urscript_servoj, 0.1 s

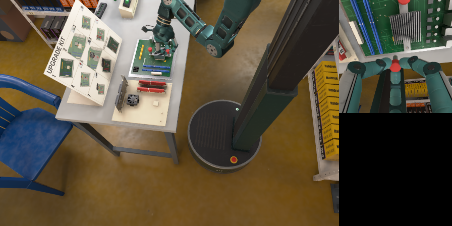R joints 34 5 107 42 -109 111, 369 -112 91, -9 5 -99, -61 -79 2, 14, tips 0 -16 152, 14 8 152, -12 7 151. Torso joints 823. Base. Camera 158 593 968, 15 -39 -91, -98 -18 -9
servoj([0.5906, 0.0924, 1.8702, 0.7337, -1.9053, 1.9449])
rq_move(231)
set_thumb([0.000, -0.016, 0.152])
set_index([0.014, 0.008, 0.152])
set_middle([-0.012, 0.007, 0.151])
set_torso([0.823])
set_base([0.000, 0.000, 0.0000])

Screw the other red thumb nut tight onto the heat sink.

servoj([0.6681, 0.0596, 1.8833, 0.7435, -1.8468, 1.8123])
rq_move(254)
set_thumb([0.000, -0.004, 0.146])
set_index([-0.002, -0.002, 0.141])
set_middle([0.004, -0.002, 0.141])
set_base([0.000, 0.000, 0.0003])
